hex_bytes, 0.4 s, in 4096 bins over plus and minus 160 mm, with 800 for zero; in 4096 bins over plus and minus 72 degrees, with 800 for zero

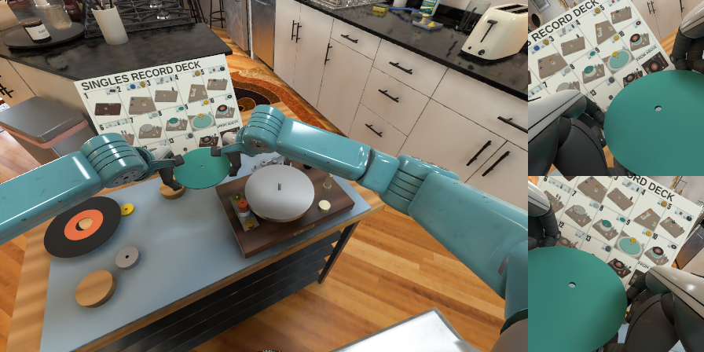R -94 447 425, -25 96 -8, -31 0 95, 10, tips 18 29 107, 18 65 108, 6 44 74. L -215 447 385, 23 97 8, 31 1 -95, 10, tips 17 -29 106, 18 -65 107, 6 -43 74. Base. Head -18 49. Camera 560, 0 75 66, 100 0 0

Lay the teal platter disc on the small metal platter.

55564C692800800800E5B800800800800800800800800800B0E9AA810800800800E5A800800800800800800800800800800800800800800
